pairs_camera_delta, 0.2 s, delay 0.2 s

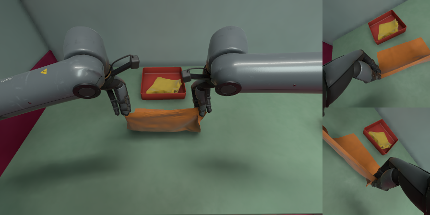R 128 11 487, 12 89 45, -13 -43 89, 0, tips 16 40 124, 24 51 125, 6 49 126, -13 48 121. L -113 7 480, 20 87 46, 17 43 -89, 0, tips 17 -40 125, 24 -53 125, 6 -48 126, -13 -48 121. Base. Head 0 49. Camera 535, 0 -66 -75

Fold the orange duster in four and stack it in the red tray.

R: position x=+0 y=+25 z=+5 rotation rx=-0.1 ry=+0.0 rz=+0.1 thumb thumb_x=+3 thumb_y=+22 thumb_z=-9 index index_x=-1 index_y=-15 index_z=-6 middle middle_x=+0 middle_y=-8 middle_z=-4 ring ring_x=-1 ring_y=+0 ring_z=+0 | L: position x=+0 y=+25 z=+5 rotation rx=-0.1 ry=+0.0 rz=+0.1 thumb thumb_x=+3 thumb_y=-22 thumb_z=-9 index index_x=-1 index_y=+12 index_z=-4 middle middle_x=+0 middle_y=+7 middle_z=-4 ring ring_x=+0 ring_y=+0 ring_z=+0 | base forward=+0 left=+0 turn_left=+0.0
